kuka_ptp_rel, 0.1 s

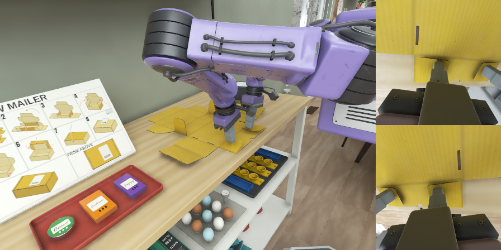R joints 91 33 71 110 -73 -71 93, 420 -31 22, -1 22 -98, 6 -97 -22, 0. L joints 108 41 51 119 -72 -56 90, 412 104 22, 2 -22 -98, 6 -97 22, 0. Torso joints 759. Base. Camera -9 668 423, 68 -59 -43, -69 -72 -10

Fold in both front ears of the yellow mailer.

R: PTP_REL {A1 2.57, A2 -0.07, A3 0.06, A4 1.04, A5 2.53, A6 -2.11, A7 1.40}
R: GRIP(0.2)
L: PTP_REL {A1 2.73, A2 -0.12, A3 0.17, A4 1.10, A5 2.64, A6 -2.38, A7 1.06}
